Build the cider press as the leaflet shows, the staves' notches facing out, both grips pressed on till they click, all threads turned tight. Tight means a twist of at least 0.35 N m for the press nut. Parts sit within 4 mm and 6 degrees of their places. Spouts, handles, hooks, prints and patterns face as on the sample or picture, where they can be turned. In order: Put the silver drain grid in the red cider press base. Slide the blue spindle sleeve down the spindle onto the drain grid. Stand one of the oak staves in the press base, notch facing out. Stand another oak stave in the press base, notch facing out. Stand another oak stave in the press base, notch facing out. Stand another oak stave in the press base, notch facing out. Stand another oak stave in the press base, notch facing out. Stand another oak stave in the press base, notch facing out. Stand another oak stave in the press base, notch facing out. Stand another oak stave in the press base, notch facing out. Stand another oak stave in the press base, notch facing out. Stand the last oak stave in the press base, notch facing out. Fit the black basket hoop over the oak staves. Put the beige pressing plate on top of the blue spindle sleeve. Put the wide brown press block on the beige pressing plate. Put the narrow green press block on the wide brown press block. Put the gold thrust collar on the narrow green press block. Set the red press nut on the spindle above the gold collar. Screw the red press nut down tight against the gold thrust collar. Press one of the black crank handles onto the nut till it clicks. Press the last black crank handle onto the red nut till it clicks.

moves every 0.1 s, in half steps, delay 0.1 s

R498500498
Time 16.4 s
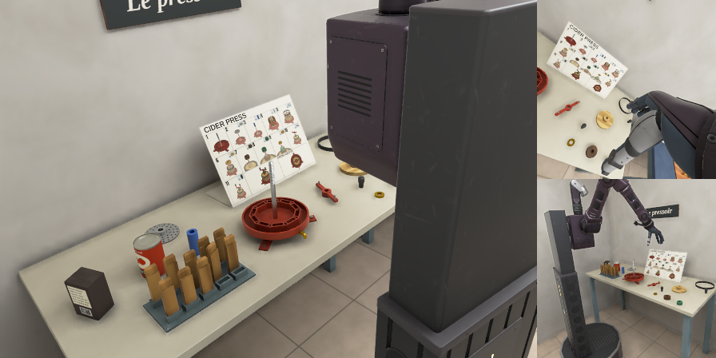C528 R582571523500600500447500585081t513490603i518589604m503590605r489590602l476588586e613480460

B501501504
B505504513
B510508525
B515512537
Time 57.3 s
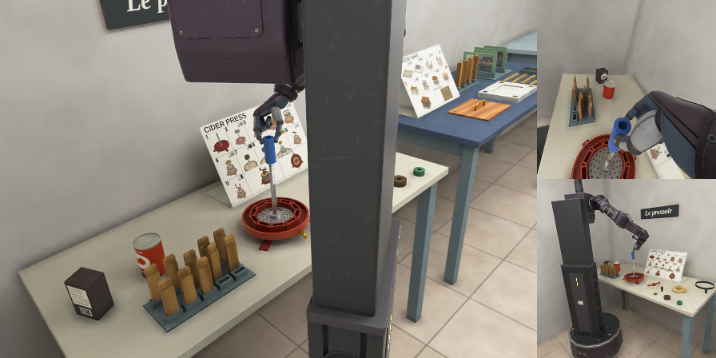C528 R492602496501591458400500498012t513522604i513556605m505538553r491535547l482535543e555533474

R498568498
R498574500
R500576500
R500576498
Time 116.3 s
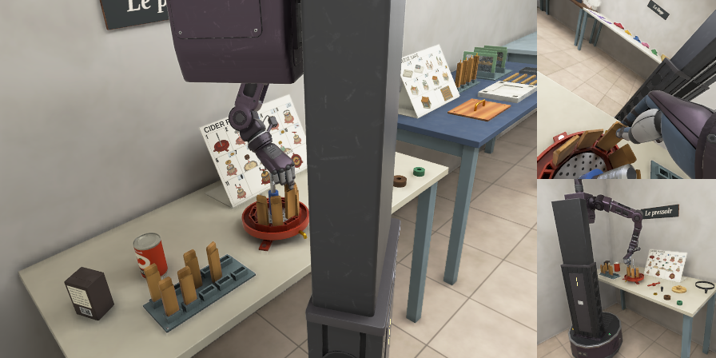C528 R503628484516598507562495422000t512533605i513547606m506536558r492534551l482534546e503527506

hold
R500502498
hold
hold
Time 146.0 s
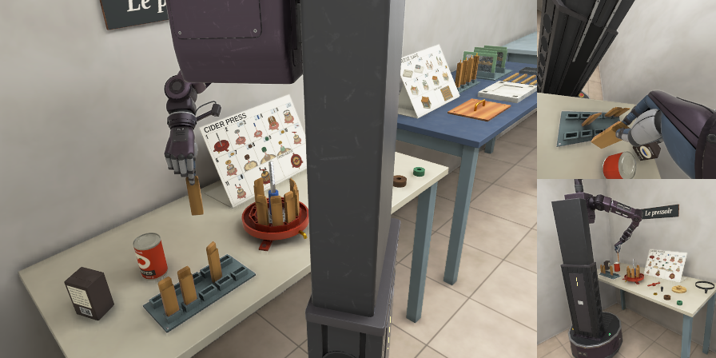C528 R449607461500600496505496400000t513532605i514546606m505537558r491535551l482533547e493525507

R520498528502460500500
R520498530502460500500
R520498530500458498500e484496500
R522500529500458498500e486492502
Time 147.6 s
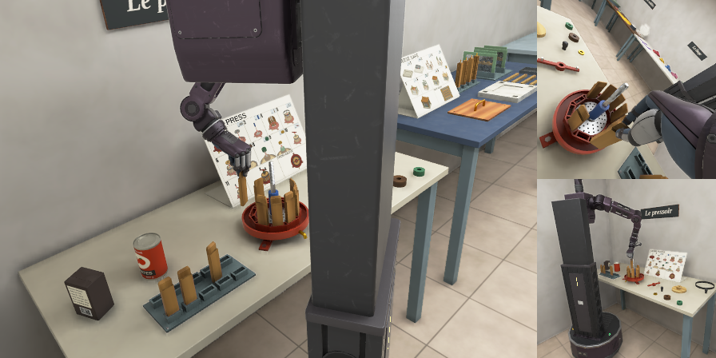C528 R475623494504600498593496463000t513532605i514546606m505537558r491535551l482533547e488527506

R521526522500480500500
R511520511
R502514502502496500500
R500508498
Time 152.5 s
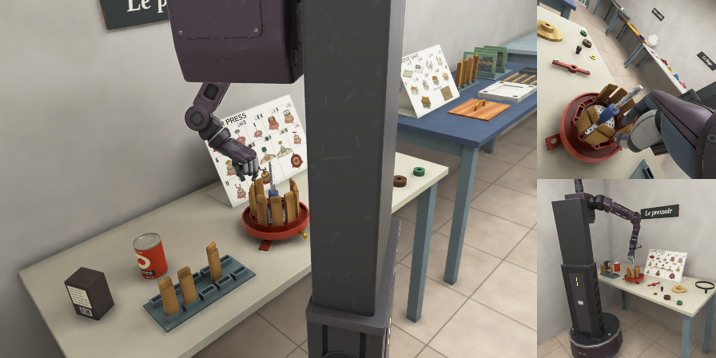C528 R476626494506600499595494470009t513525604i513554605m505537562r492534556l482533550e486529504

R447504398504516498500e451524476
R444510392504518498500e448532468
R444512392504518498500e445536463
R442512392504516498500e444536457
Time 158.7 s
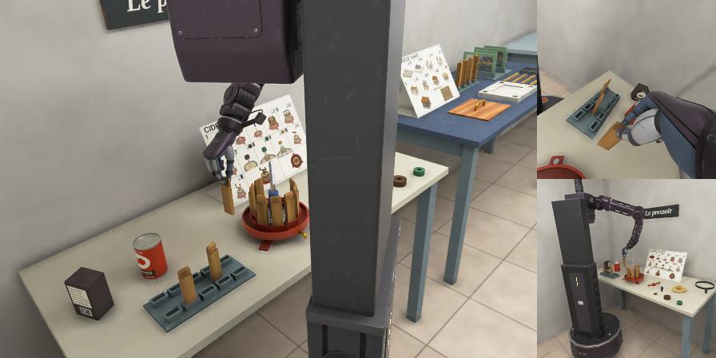C528 R466618477508598484425496434000t513532605i513547606m505537558r492534551l482533547e514521507

R548532546500538500500
R541530539500534500500
R534526530500526500500
R525522521502518500500
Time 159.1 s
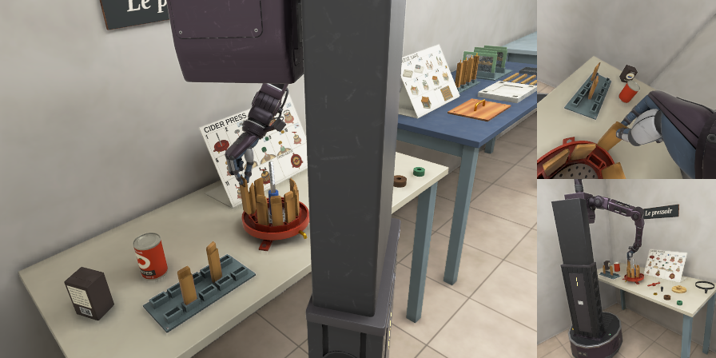C528 R475624487504598482410495456000t513532605i513547606m505537558r492534551l482533547e523524503

R511518511502510500500
R502514502
R500508498e505514491
R500504498e507512491
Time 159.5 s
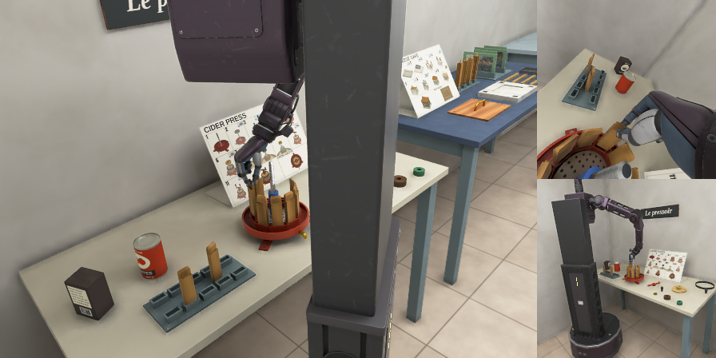C528 R479628490502598482407496464000t513532605i513547606m505537558r492534551l482533547e527527500

R500502498e505508493
R498502498e503506496
Re503506496
hold
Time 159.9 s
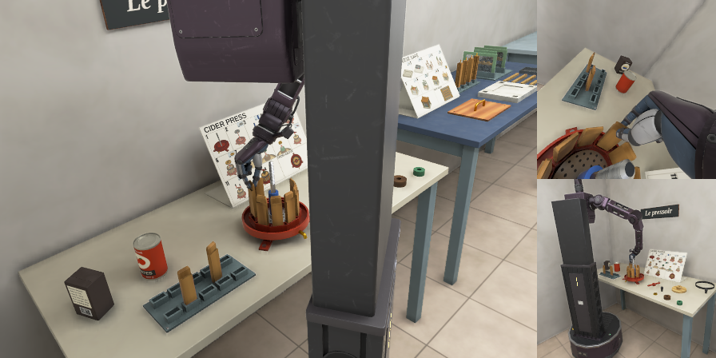C528 R479629490502598483407496464000t513532605i513547606m505537558r492534551l482533547e528529499

hold
hold
hold
hold
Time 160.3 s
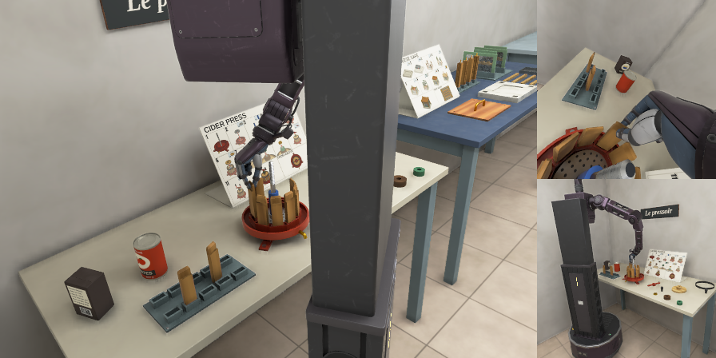C528 R479629490502598483407496464000t513532605i513547606m505537558r492534551l482533547e528529499

R498502496
R495506495e503514492
R495508495e505516489
R498508498e503516492
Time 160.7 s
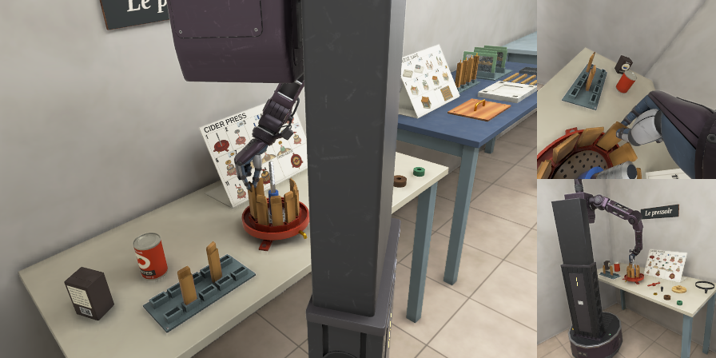C528 R479630489502598483407496464000t513532605i513547606m505537558r492534551l482533547e529530498

R500510498e503514492
R500510498e501514492
R500506498e501510494
hold
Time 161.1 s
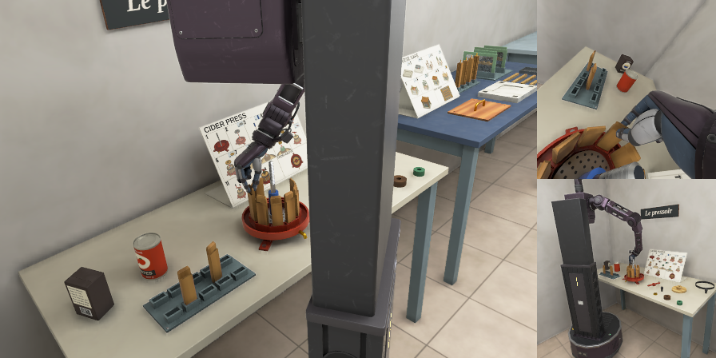C528 R479632489502598483407496464000t513532605i513547606m505537558r492534551l482533547e529533496

hold
R498500498
hold
R500504500
R500512500
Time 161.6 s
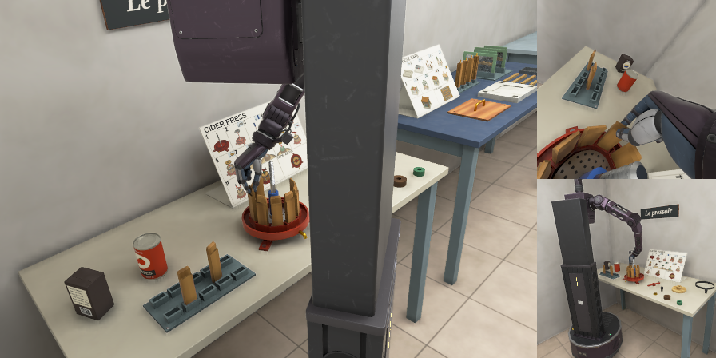C528 R479632489502598483407496464000t513532605i513547606m505537558r492534551l482533547e529533496

R500516500
R500516500e500522486
R500510500t500503499i500497499e502518488
Rt499500500i500499500
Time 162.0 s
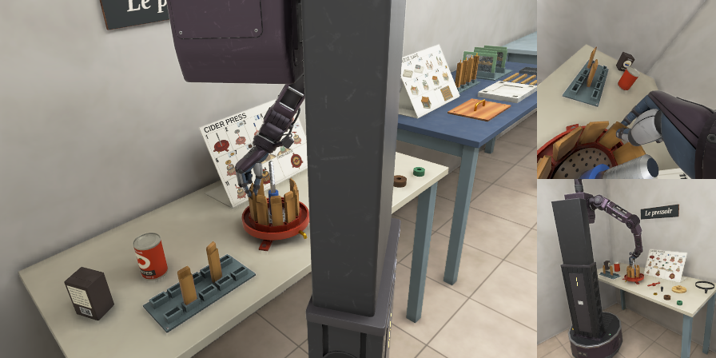C528 R479635490502598483407496464000t513532605i513547606m505537558r492534551l482533547e529536494

Rt500498500i500502500
R500500498t500496500i499504500
Rt500492499i499508499m500500501r500500501l500500501
Rt500494500i499507500m500499503r500500502
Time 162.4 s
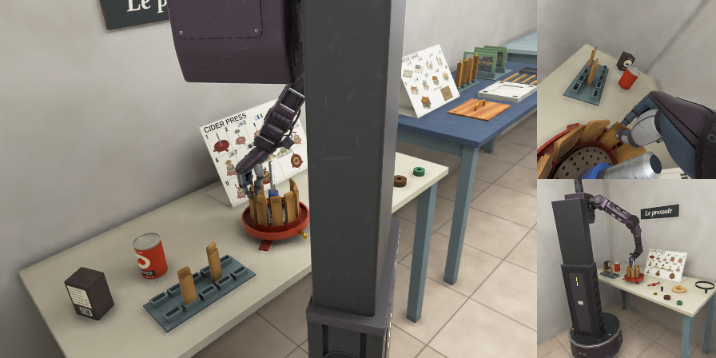C528 R479636490502598483407496464001t512530605i513549606m505537558r492534551l482533547e530537493

Ri499504500
Ri500501500m500499503r500500502l500500501
Rm500500502r500500502l500500501
Rl500500501
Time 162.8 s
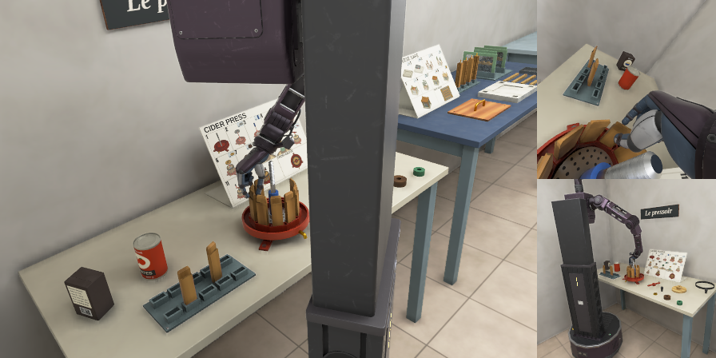C528 R479636490502598483407496464009t512524605i513554605m505536561r492534554l482533548e530537493

Rl500500501
Rl500500501
hold
hold
R498492498
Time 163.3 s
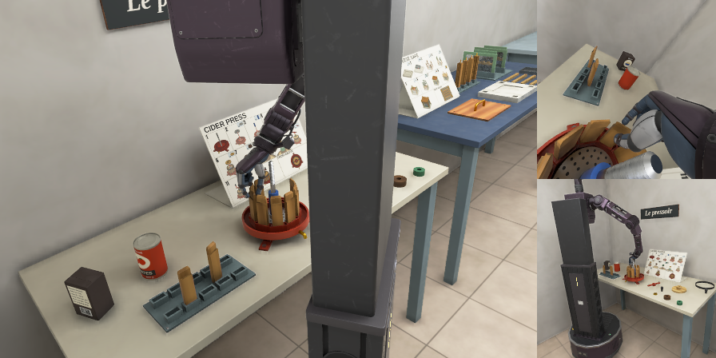C528 R479636490502598483407496464009t512524605i513554605m505536562r492534555l482533550e530537493

R498482498
R498466498500494500500e509476511
R495454495500486500500
R490450483500476500500
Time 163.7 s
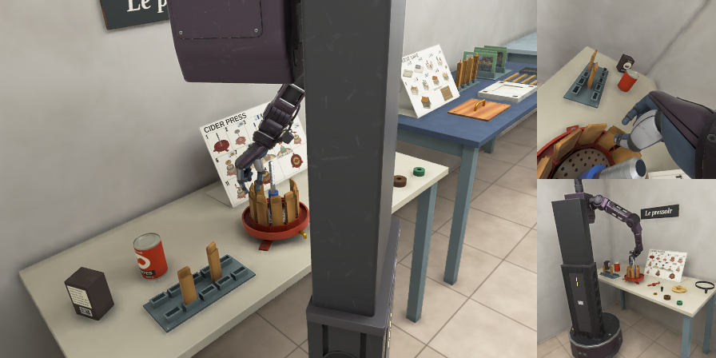C528 R479631490503598483408496462009t512524605i513554605m505536562r492534555l482533550e531534495

R484458470500470500500
R478474456500464500500
R471490445498462500500
R468498440498460500500
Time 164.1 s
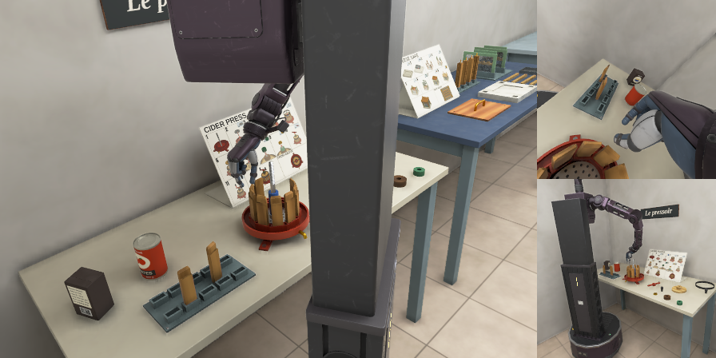C528 R476624483506599484418496443009t512524605i513554605m505536562r492534555l482533550e529528499

R466502438500460500500
R466504438500458500500
R468504436500460498500
R468504436500460498500
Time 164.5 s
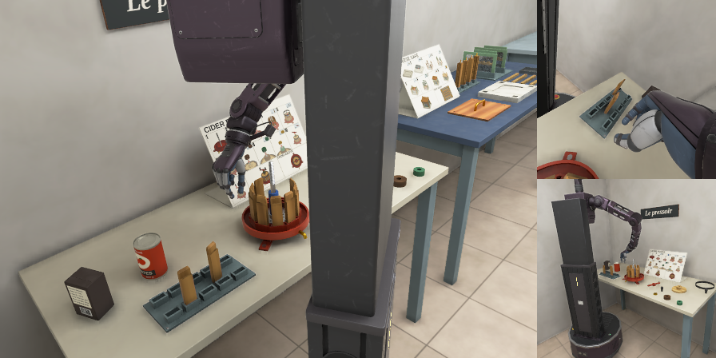C528 R470625471511598486438496422009t512524605i513554605m505536562r492534555l482533550e522533500

R468504436500460500500
R468504438500460500500
R468504438500460500500
R466504436500460500500
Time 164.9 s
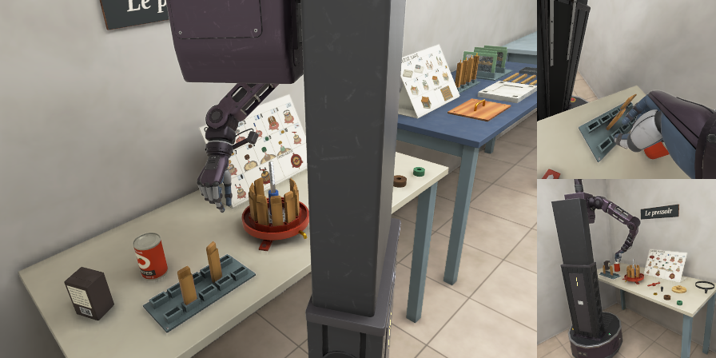C528 R464626459515598490461496408009t512524605i513554605m505536562r492534555l482533550e514540497

R468504436500460500500
R470504437500460500500
R470504439500460500500e439532478
R471504445500460500500e436528476
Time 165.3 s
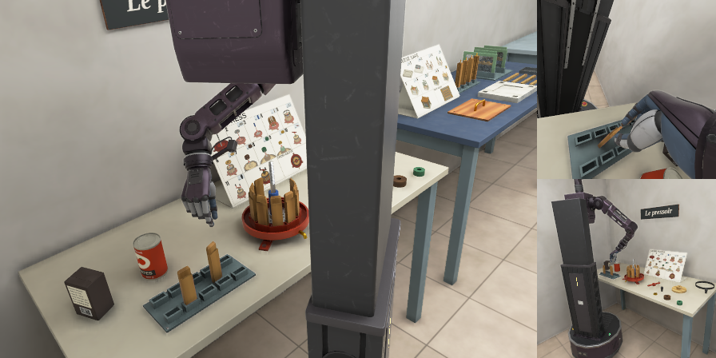C528 R458627446517598494489496401009t512524605i513554605m505536562r492534555l482533550e503548493

R471506449500460500500e432522474
R474506453500460500500e434520472
R476508455500460500500
R476508455500460500500
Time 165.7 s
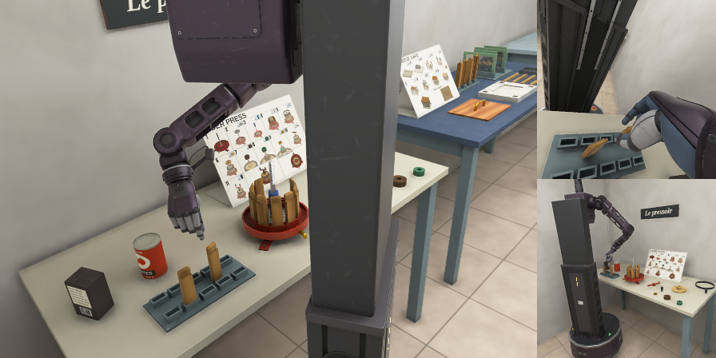C528 R453628437518598499517496401009t512524605i513554605m505536562r492534555l482533550e490553487

R476506455500460500500e433512464
R476506455500460500500e423502465
R476508455500460500500e419494466
R477508459500464500500e423492461
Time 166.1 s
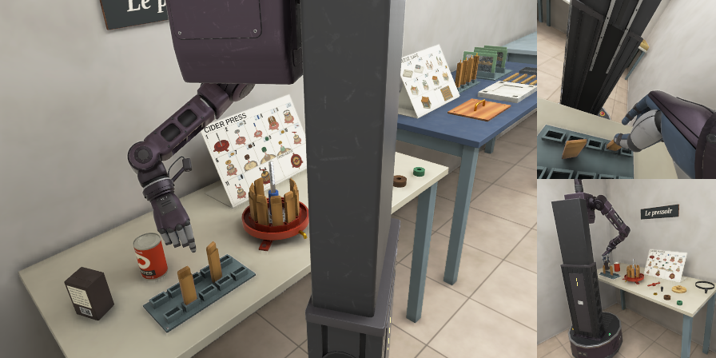C528 R448630428518598504543496410009t512524605i513554605m505536562r492534555l482533550e476556480

R479510462500468500500e432492460
R486510472500474500500e449494464
R492510481500482500500e466498474
R497508488e480498486
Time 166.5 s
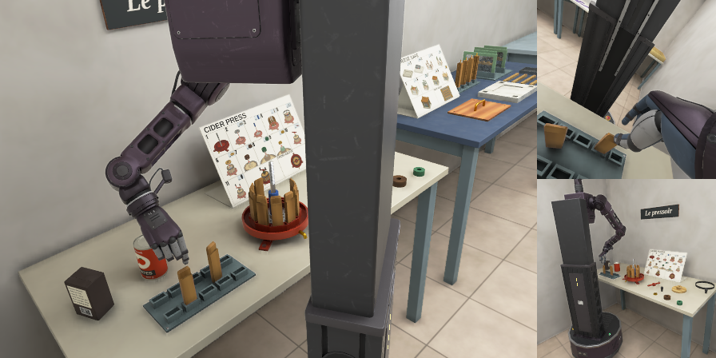C528 R444632422516598507561495421009t512524605i513554605m505536562r492534555l482533550e463555472

R497508494e487496494
hold
hold
hold
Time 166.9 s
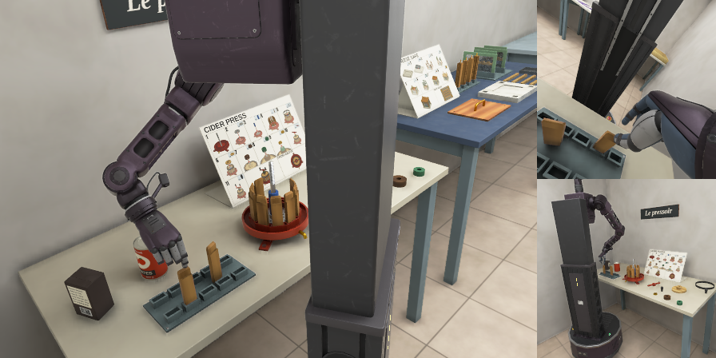C528 R444633421516598507563495422009t512524605i513554605m505536562r492534555l482533550e460554470

R502508500
R502518502
R500528500
R500534500t500506500i500495500
R500530500
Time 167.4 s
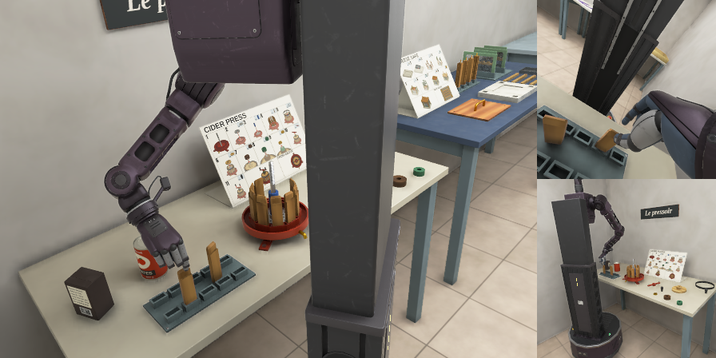C528 R444636421516598507563495422009t512524605i513554605m505536562r492534555l482533550e460555468

R500522498t500506500i500495500
R500512498t501506500i501494500
Rt500506500
Rt500506500i501494500
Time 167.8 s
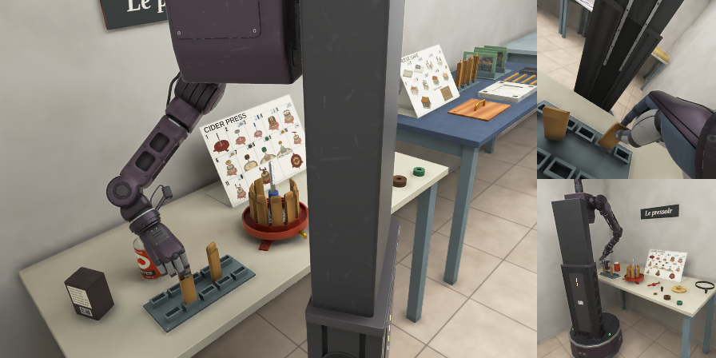C528 R444641421516598507563495422000t512531605i513549606m505536562r492534555l482533550e460557464

Rt500503499i500496499
Rt501505498i501494498m500500498r500500499l501500499
Ri501494497r500500498l501500498
Ri501497498m500500497
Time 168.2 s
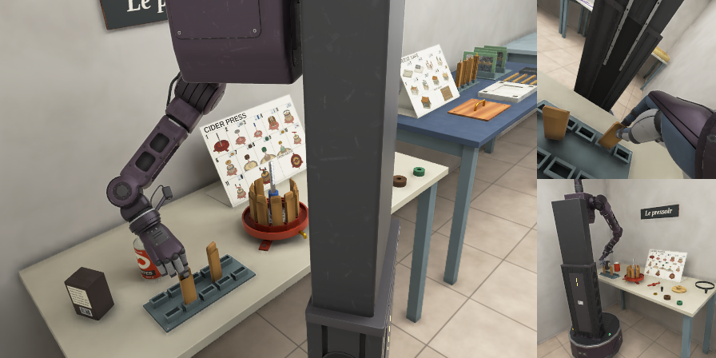C528 R444641421516598507563495422000t512531605i514546606m505536562r492534555l482533550e460557464

R502496498i500498498r500500498l500500498
R502490498
R500480500502504500500m500501498r500500498
R498468500500510500500
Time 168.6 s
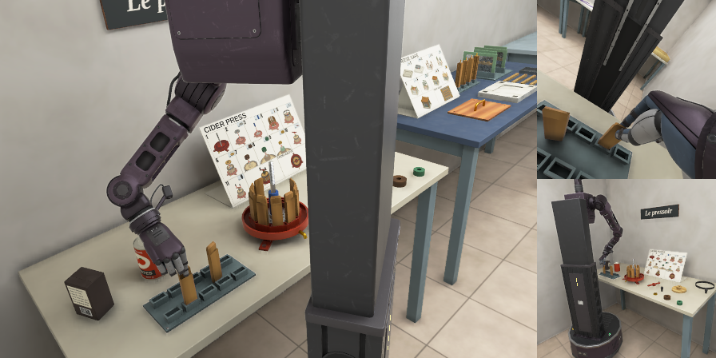C528 R444640421516598507563495422000t513531605i514545606m505536559r492534552l482533547e460557465

R498460502500520500500
R499458504500528500500
R499458506500536500500
R499458508500540500500
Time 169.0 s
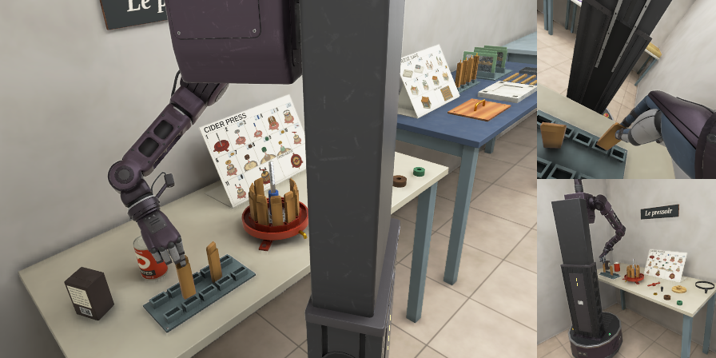C528 R444633422517598506553496415000t513531605i514545606m505537557r492534551l482533547e463554473

R499460508500540500500
R499460506500540498500
R499462506500542498500e532478542
R499462506500542500500
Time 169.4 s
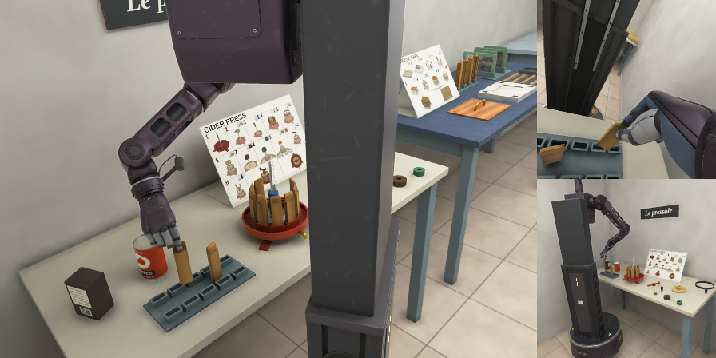C528 R444625424518598501528496404000t513531605i514545606m505537557r492534551l482533547e470551482

R499462508500540500500
R497460508498540500500
R499460506498542500500
R499460506500542500500
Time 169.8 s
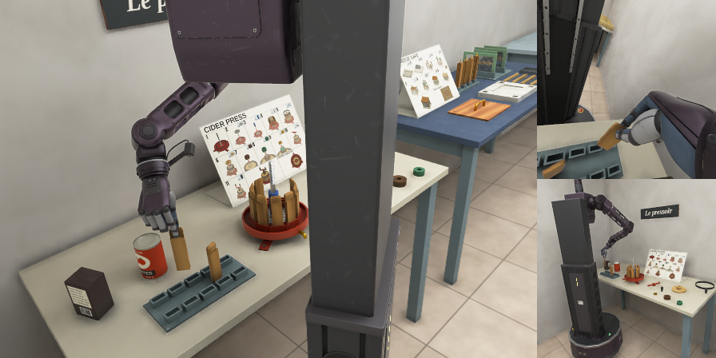C528 R443617425517598496499496400000t513531605i514545606m505537557r492534551l482533547e477547490

R499460506500540500500
R499462506500540500500
R499462506500540500500
R499462508500540500500
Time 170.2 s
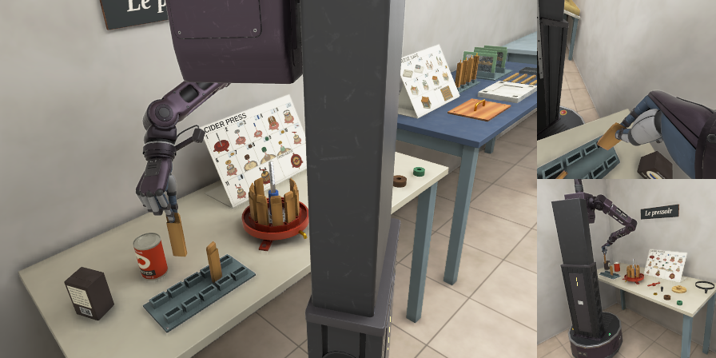C528 R443609427515598491471496404000t513531605i514545606m505537557r492534551l482533547e485543496

R499460506500540498500
R499460506500542498500
R499462506500542500500
R499462508500542500500
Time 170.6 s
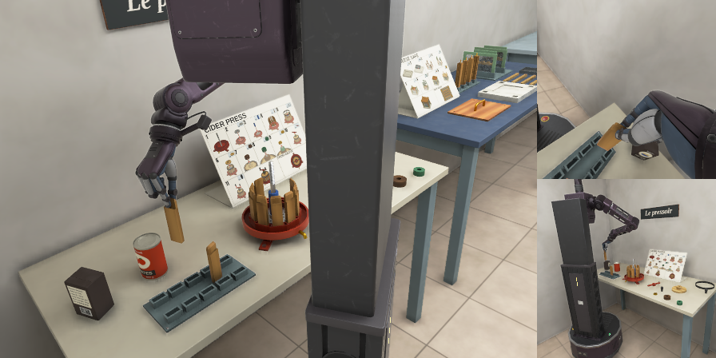C528 R442601429512598487445496416000t513531605i514545606m505537557r492534551l482533547e492540499

R503466512500540500500
R509472521500540500500
R519484536500540500500
R526494549500542500500i500499499l500501499
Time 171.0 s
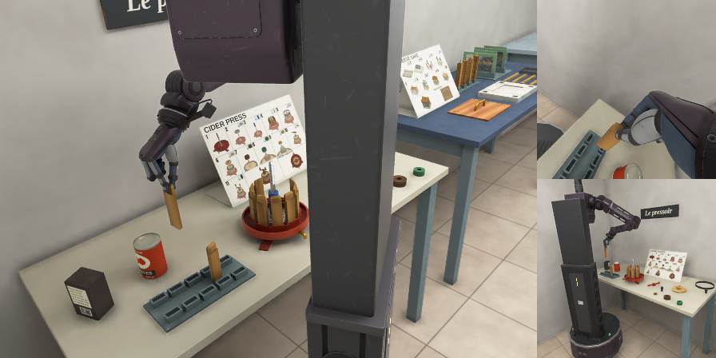C528 R443594432508598484424496435000t513531605i514545606m505537557r492534551l482533547e501538501

R532500558500542500500
R536504564500542500500
R537506568500540500500
R537508570500540498500
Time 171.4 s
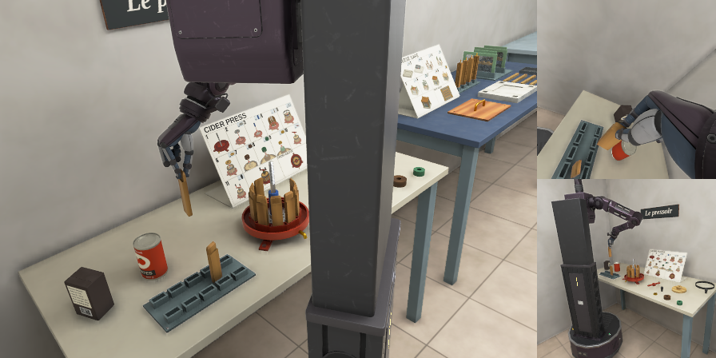C528 R449594443503598483409496460000t513531605i514545606m505537557r492534551l482534546e515530503

R537508568500542498500
R537510568500542500500
R537508568500542500500
R537508566500542500500
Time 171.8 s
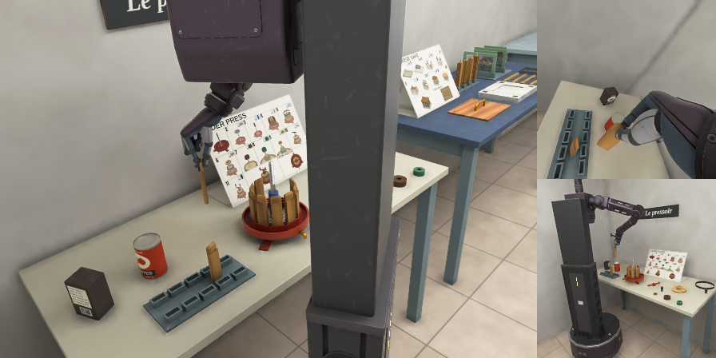C528 R456595458498598482401496487000t513531605i514545606m505537557r492534551l482534546e524518505

R537508566500542500500
R537508568502542498500
R537508568502542498500
R535508566500542500500
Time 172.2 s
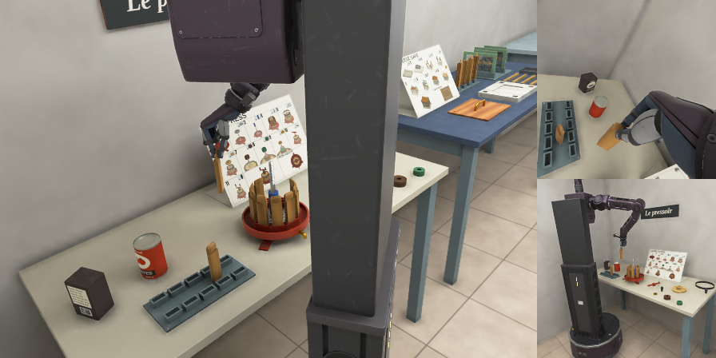C528 R463597472493598484401496516000t513531605i514545606m505537557r492534551l482534546e526508507

R535506566500542502500
R535506566500542500500
R537506568500542500500e485478508
R537506568500542500500
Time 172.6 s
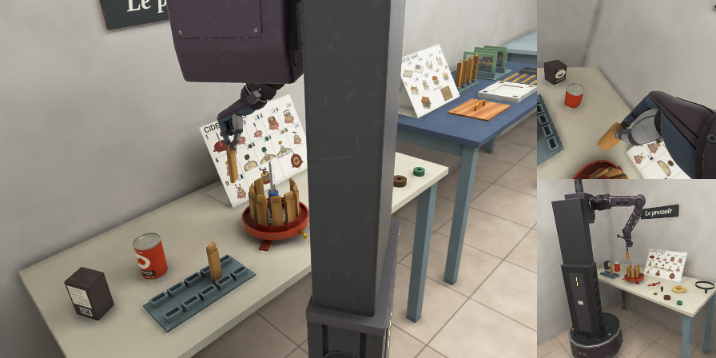C528 R470598486489598486410496543000t513531605i514545606m505537557r492534551l482534546e520500510

R537506568500542500500
R537508566500542498500
R537508568502542498500
R535506566502540498500
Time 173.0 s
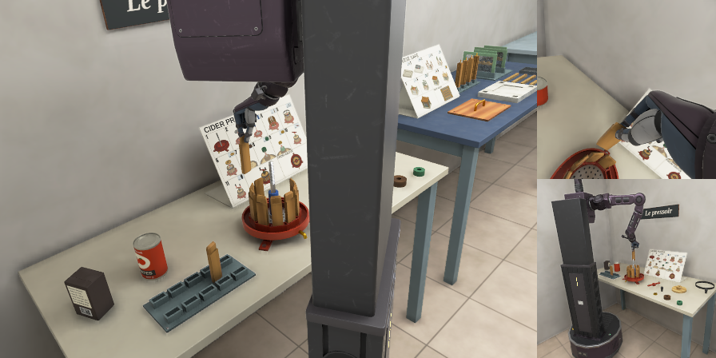C528 R478600500485598489426496567000t513531605i514545606m505537557r492534551l482534546e518497510

R534508564502542500500
R534512558500542500500
R532524542500542500500
R527540523500540498500
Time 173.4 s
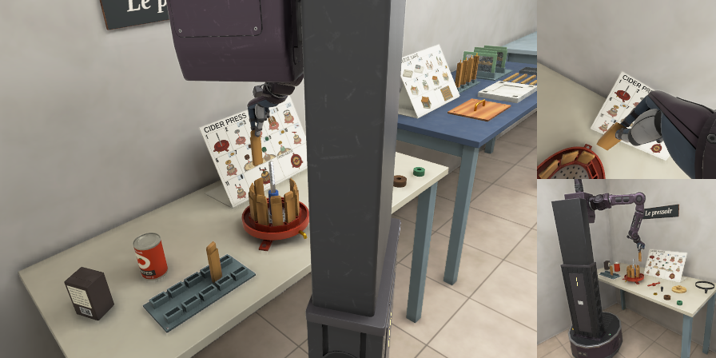C528 R485602513483598494448496585000t513531605i514545606m505537557r492534551l482534546e518496510

R522558501502540498500
R518574484502540500500
R513578472502540500500
R510574468500534500500
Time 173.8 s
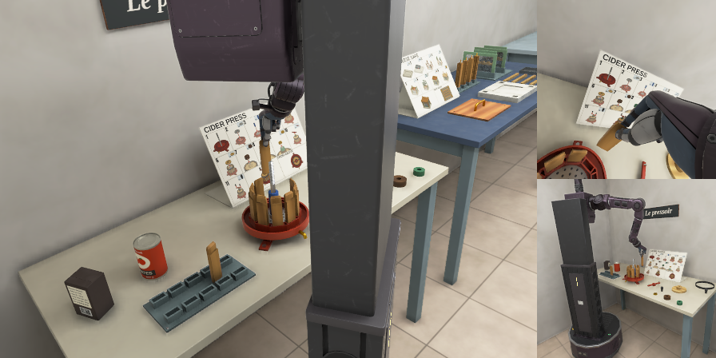C528 R490613516482598499474496596000t513531605i514545606m505537557r492534551l482534546e529510505

R507562473500526500500
R504548481500518500500
R501532492
R499518496500504500500
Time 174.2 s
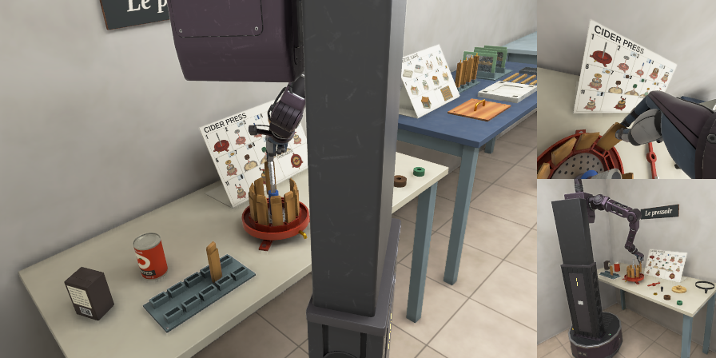C528 R492626511482598503493496600000t513531605i514545606m505537557r492534551l482534546e535527496

R498510498
hold
R498502498
hold
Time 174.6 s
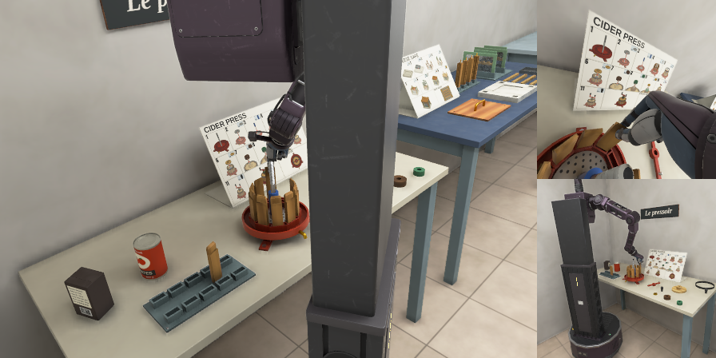C528 R492629511482598503495496600000t513531605i514546606m505537557r492534551l482534546e536530494

R500502498
hold
hold
hold
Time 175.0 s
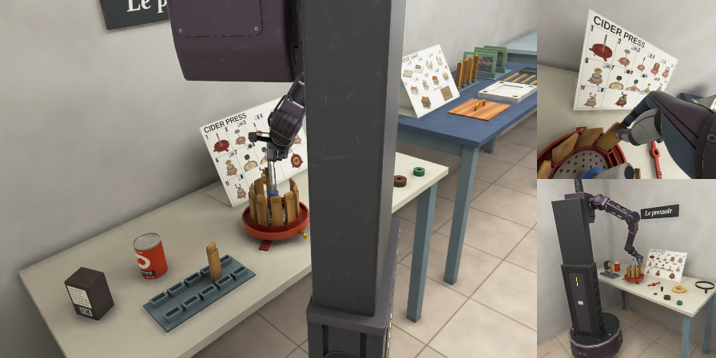C528 R492629511482598503495496600000t513531605i514546606m505537557r492534551l482534546e536531494

hold
hold
R498500502
R499504504
